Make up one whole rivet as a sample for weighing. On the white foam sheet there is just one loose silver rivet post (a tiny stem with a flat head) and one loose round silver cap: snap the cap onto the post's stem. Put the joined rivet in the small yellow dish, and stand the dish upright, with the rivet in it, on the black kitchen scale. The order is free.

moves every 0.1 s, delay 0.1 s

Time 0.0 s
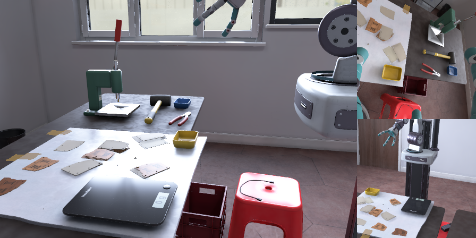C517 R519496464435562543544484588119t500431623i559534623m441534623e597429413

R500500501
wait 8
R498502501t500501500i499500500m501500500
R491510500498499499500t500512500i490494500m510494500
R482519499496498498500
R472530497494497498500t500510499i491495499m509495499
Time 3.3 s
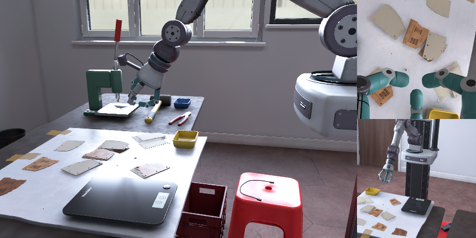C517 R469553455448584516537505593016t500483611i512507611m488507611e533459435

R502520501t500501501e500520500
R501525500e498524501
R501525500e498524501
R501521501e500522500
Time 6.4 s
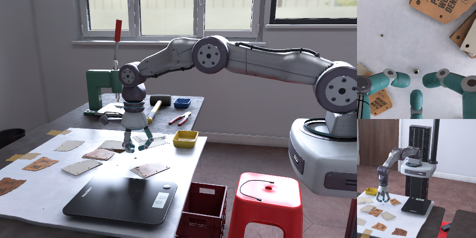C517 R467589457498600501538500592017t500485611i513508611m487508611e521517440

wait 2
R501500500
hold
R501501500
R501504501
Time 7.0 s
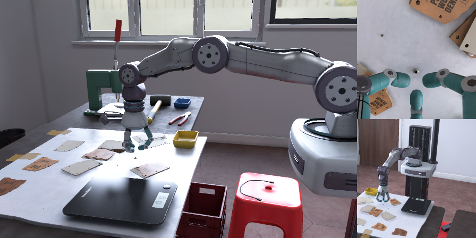C517 R467589457498600501538500592017t500485611i513508611m487508611e521516440

R501508501
R501513501
R501515500
R502513500
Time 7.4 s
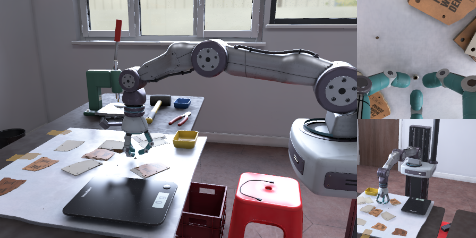C517 R467594457498600501538500592017t500485611i513508611m487508611e521519440

R502509500
R501504501
hold
hold
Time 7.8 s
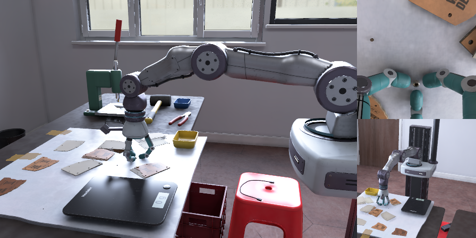C517 R467596457498600501538500592017t500485611i513508611m487508610e520521440

Rt500505500i496498500m503498501
hold
R501501501t500504501m503498501
Rt500504501i496498501m503498501
Rt500504501i496498501m503498501
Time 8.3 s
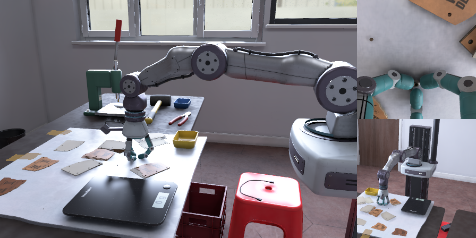C517 R468596457498600501538500592009t500489611i510506611m489506610e521521440

Rt500504500i496498500m504498500
R500501500t500499500i499500500m504498500
Rt500501499i498499498m502499499
Rt500503497i495497496m504498496
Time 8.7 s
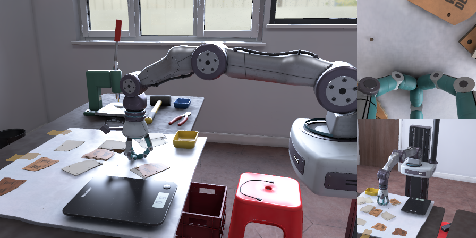C517 R467596457498600501538500592004t500492611i508504612m492505611e521521440

Rm503498497
R501500501
Rt500503499
R501501500m504497497
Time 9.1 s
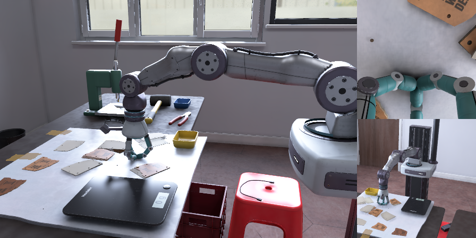C517 R467596457498600501538500592003t500492610i507504610m492505610e520521440

Rt500504498i495497497m505497497
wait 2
R501497501
R503492501500501501500
R509485504502502506500t500504497m506496495
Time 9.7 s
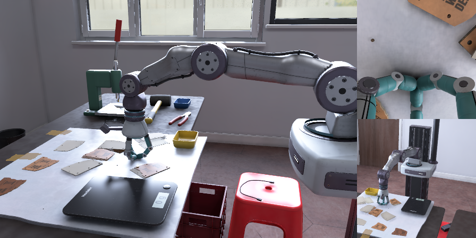C517 R467596457498600501538500592003t500493611i507504611m492505611e521520440

R517480508504503511500
R527479512505505515500
R534482514506506517500t500503498i496497497m505497496
R540485516506508514500i497498498m504497497
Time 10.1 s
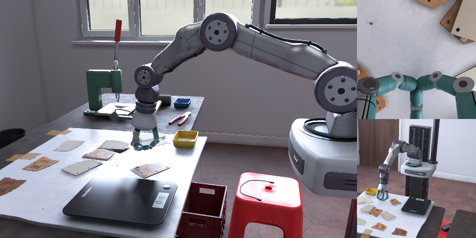C517 R473589460483598506543502590003t500493611i507504611m492505611e528500441

R545488520502510505500i497498498m504497497
R546492523497511494500i496497498m504497497
R543497522491511484500i496497497m505497496
R536503519488509480500t500504497i495497496m505496495
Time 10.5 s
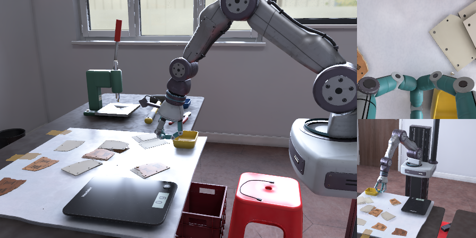C517 R490583468475596513555503584003t500493611i507504611m492505611e539486444

R526507514490507483500m506496495
R515507509493504489500i495496496
R507504504
Rt500503498i496497497m505496496
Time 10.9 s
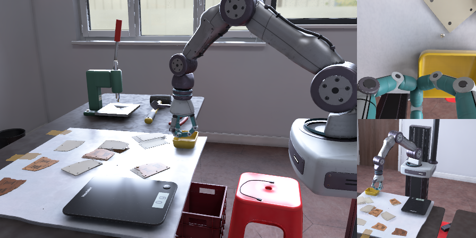C517 R502585474499600501563500577003t500493611i507504611m492505610e539490450

Ri497498497m504497497
Rm504497497
R500501500m504497497
R500504500500501500500m504497497
